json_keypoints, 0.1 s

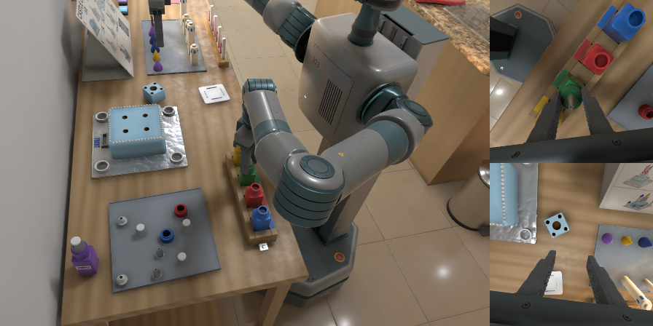R 458 -498 1068, 0 0 -100, -26 -96 0, 56. L 382 51 959, 0 1 -100, 84 54 0, 37. Base. Camera 768 632 1767, -35 -55 -75, -89 45 9
{"right": {"points": [457.5, -497.4, 1187.5, 468.0, -460.8, 1067.5, 447.9, -534.3, 1067.5]}, "left": {"points": [381.7, 49.9, 1078.8, 405.9, 65.8, 958.9, 358.1, 35.2, 958.6]}, "base": [0.0, 0.0, 0.000]}

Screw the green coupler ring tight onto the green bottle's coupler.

{"right": {"points": [457.3, -497.8, 1187.4, 467.7, -461.2, 1067.4, 447.6, -534.7, 1067.5]}, "left": {"points": [382.0, 48.5, 1080.1, 410.0, 66.8, 960.0, 352.3, 31.1, 960.3]}, "base": [-0.1, 0.0, 0.000]}
